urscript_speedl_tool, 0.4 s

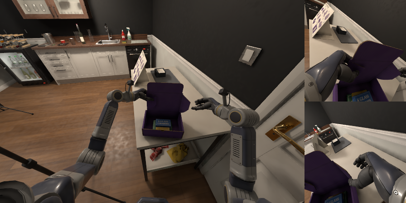R 252 398 437, -67 58 46, 59 5 80, 48, tips 14 15 124, 21 79 126, 4 78 125, -13 79 122, -27 81 109. L 2 411 514, 86 50 -6, -6 -2 -100, 3, tips 14 -38 123, 20 -56 125, 4 -56 124, -12 -56 122, -27 -56 109. Base. Head 3 40. Camera 593, 0 65 76, 100 0 0

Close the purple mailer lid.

speedl(in_tool([-0.006, 0.041, 0.021, 0.63, 0.01, -0.34]), a=5) # right
rq_move(127) # right
set_thumb([0.000, 0.000, 0.000]) # right
set_index([0.000, 0.000, 0.000]) # right
set_middle([0.000, 0.000, 0.000]) # right
set_ring([0.000, 0.000, 0.000]) # right
set_little([0.000, 0.000, 0.000]) # right
speedl(in_tool([0.000, 0.000, 0.000, 0.00, 0.00, 0.00]), a=5) # left
rq_move(255) # left
set_thumb([0.000, 0.000, 0.000]) # left
set_index([0.000, 0.000, 0.000]) # left
set_middle([0.000, 0.000, 0.000]) # left
set_ring([0.000, 0.000, 0.000]) # left
set_little([0.000, 0.000, 0.000]) # left
set_base([0.000, 0.000, 0.000])
set_head([0.00, 0.00])
